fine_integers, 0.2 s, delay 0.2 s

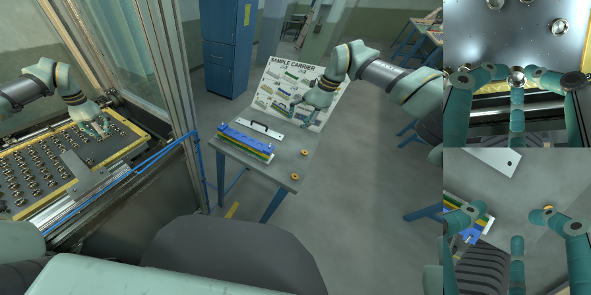R 640 -245 160, 6 12 -99, -48 -87 -14, 48, tips 0 -47 147, 21 12 147, -21 13 146. L 494 568 118, 0 1 -100, 99 -13 0, 20, tips 0 18 146, 16 -9 146, -16 -9 146. Base. Head 8 47. Camera 106 13 534, 67 9 -74, 14 -99 0
64029,-24531,16045,-29105,7484,-455,4811,0,-4725,14660,2095,1224,14682,-2119,1259,14623,49428,56813,11806,-23642,-20656,-114,2026,0,1762,14618,1634,-932,14608,-1566,-877,14615,0,0,0,1401,8209

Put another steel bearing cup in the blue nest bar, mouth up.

64056,-24541,16019,-29105,7483,-447,4836,0,-4735,14691,2129,1260,14600,-2106,1258,14627,44493,44035,15695,-26406,-17031,58,568,0,1318,14430,1123,-635,14392,-1063,-511,14367,-1,2,-2,1379,8207
